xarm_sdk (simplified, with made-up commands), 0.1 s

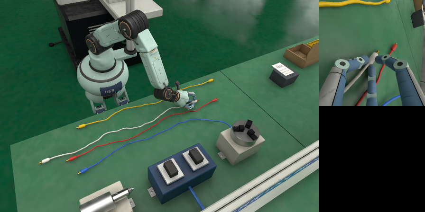R 423 361 21, 0 79 -62, 86 31 40, 17, tips 0 -16 147, 14 8 147, -15 8 147. Base. Camera 1093 -252 951, -58 34 -74, 48 88 3
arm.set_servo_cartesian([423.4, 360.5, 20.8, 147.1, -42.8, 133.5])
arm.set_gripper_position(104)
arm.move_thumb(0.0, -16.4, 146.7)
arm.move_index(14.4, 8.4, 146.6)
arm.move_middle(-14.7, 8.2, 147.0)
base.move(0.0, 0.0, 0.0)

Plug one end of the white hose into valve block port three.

arm.set_servo_cartesian([423.5, 360.5, 16.9, 147.1, -42.8, 133.5])
arm.set_gripper_position(44)
arm.move_thumb(0.0, -12.2, 146.7)
arm.move_index(10.8, 5.7, 146.6)
arm.move_middle(-10.2, 5.5, 146.9)
base.move(0.1, 0.0, 0.0)
